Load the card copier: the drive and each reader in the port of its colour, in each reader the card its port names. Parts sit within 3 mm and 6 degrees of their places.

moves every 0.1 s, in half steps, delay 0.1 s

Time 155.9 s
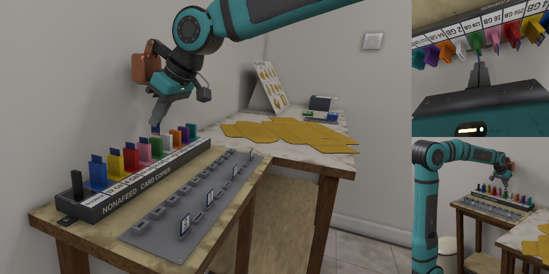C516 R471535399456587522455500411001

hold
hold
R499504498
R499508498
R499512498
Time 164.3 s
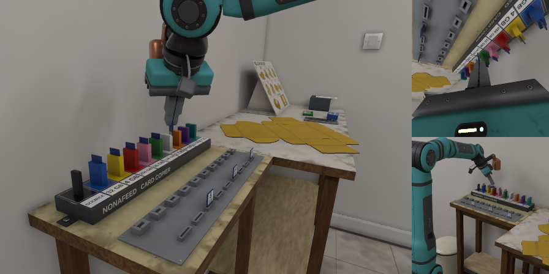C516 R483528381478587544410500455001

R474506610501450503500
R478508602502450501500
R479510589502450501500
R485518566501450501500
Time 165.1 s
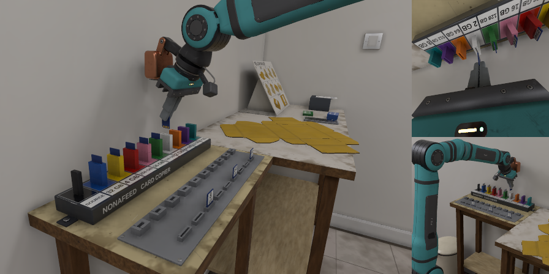C516 R476534408457587525449500414001

hold
hold
hold
R502496499
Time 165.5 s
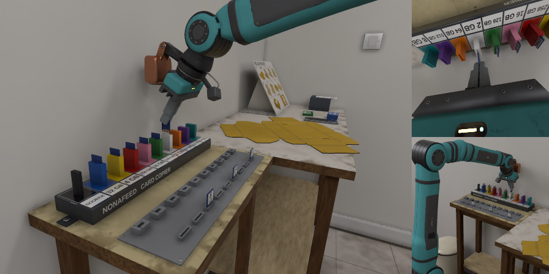C516 R476536408455587521457500410001

hold
R502498499
R502504499
R502508499
R502512499
R502514499
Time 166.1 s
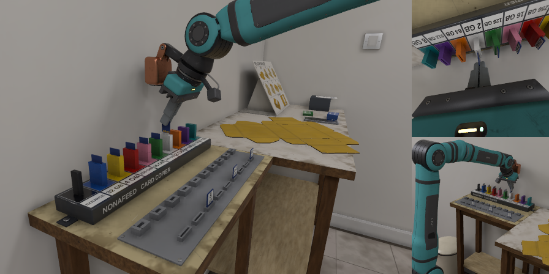C516 R476537408455587521457499410001

R502518499
R502522499
R502526499
R502526499
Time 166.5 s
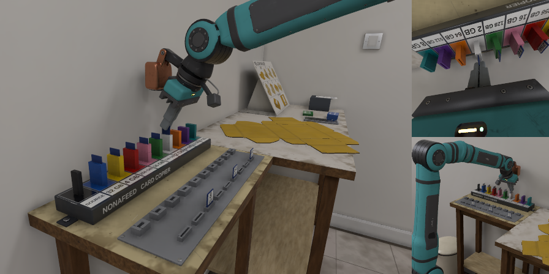C516 R476540408455587521457499410001

R502520499
hold
R502500499
R502498499
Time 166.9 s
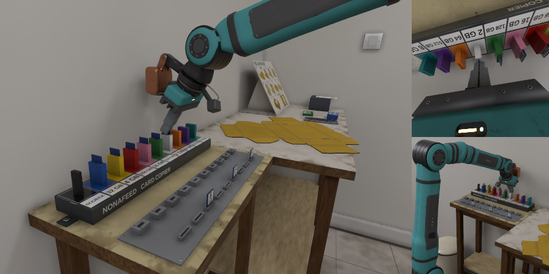C516 R476542408455587521457499410001

hold
hold
R502498499500500500515
hold
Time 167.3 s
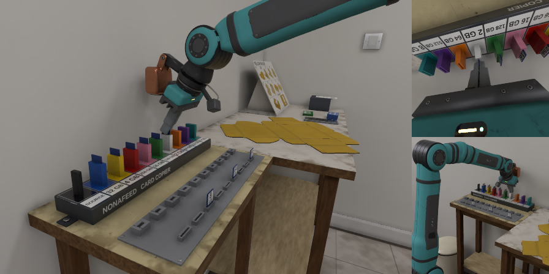C516 R476542408455587521457499410005

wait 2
R502494499
R502488499
R502478499
R502464499500506500500
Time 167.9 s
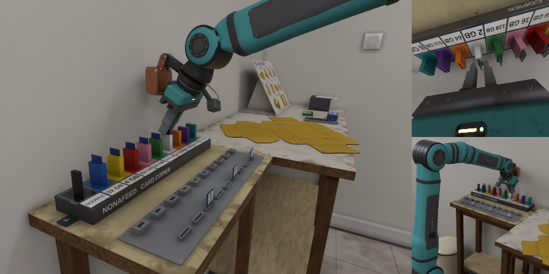C516 R476542408455587521457499410016

R503458496500514500500
R510462493500528500500
R520472487500538500500
R532480480500546500500
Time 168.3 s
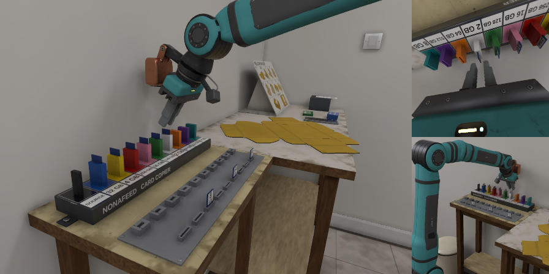C516 R477536408457587524451499413016

R545486473502550499500
R553488468502550499500
R559490465502550499500
R562490463500550500500
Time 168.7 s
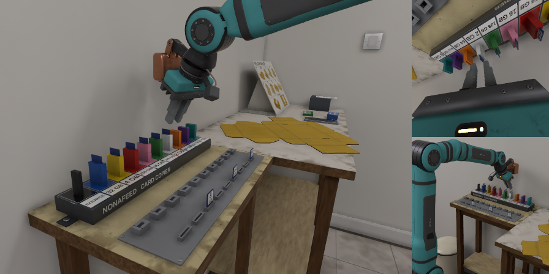C516 R483534404465587535429500429016

R562492461500550500500
R563492462500550500500
R562494462499550497500
R564498462499550497500
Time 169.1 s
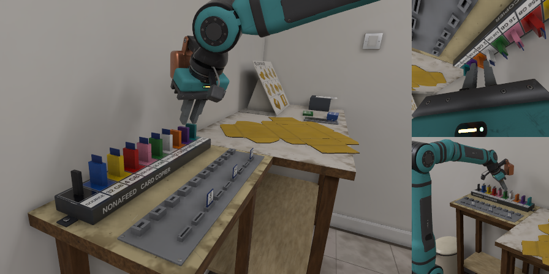C516 R493532398476587543412499452016

R563500463501550498500
R563502463500552500500
R563504462500552500500
R563516462498552500500
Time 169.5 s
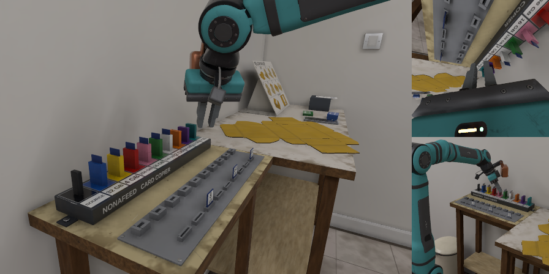C516 R503533392489587549402500479016

R562532462498550498500
R560550465498550498500
R554560467500550498500
R544564474500550498500
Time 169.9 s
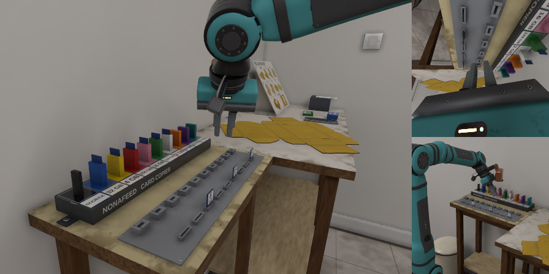C516 R513537386504587549400500509016

R533562480500548498500
R520548489500542498500
R511532495499532498500
R505514496499520498500
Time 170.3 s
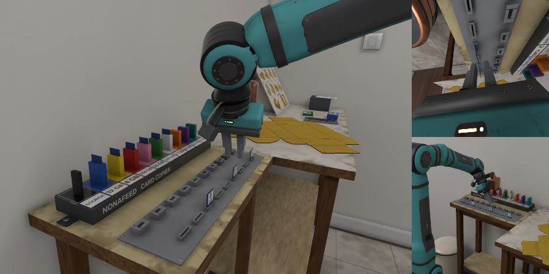C516 R519547383518587546406500535016

hold
hold
hold
R502506499
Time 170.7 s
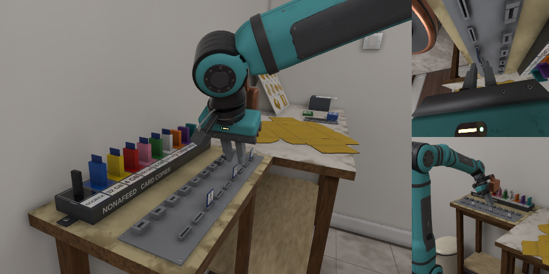C516 R520549382522587544410501544016

R504516498
R504524498
R504524498
R502516499
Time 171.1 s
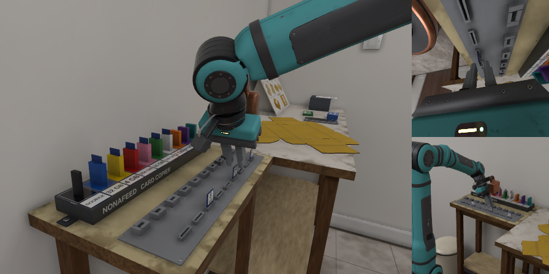C516 R520552382522587544410501543016

R502508499
hold
hold
hold
R503498501501500502484
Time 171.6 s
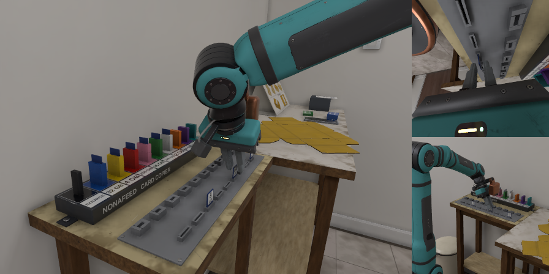C516 R520554382522587544410501543016

hold
hold
hold
R502494499
R502486499
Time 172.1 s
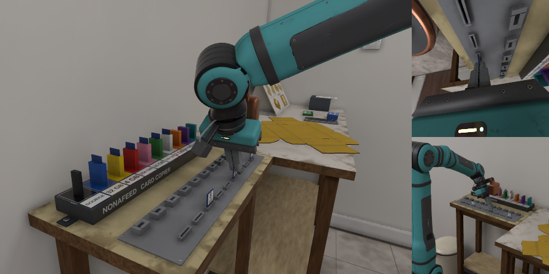C516 R520554382522587545410500543001

R500468500500496500500
R500444500500492500500
R495422504500480500500
R492406510500468500500
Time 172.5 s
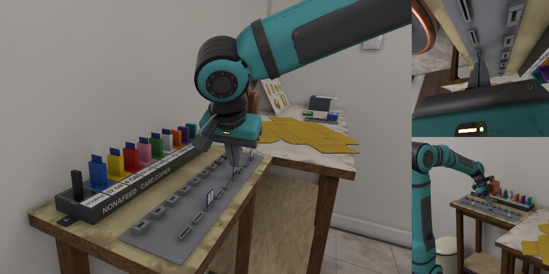C516 R520550382521587545409500542001

R481402521500456500500
R469406531500452500500
R458426540500450500500
R449450548500450502500
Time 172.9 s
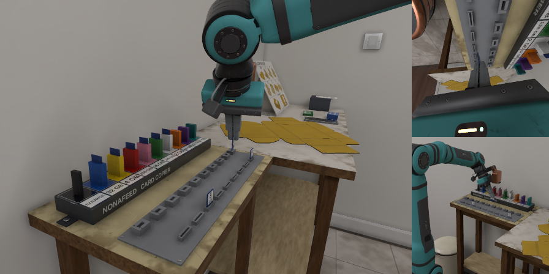C516 R517535385511587548402501522001

R447472553500450502500
R444484555502450502500
R444492554502450500500
R444494555502450502500
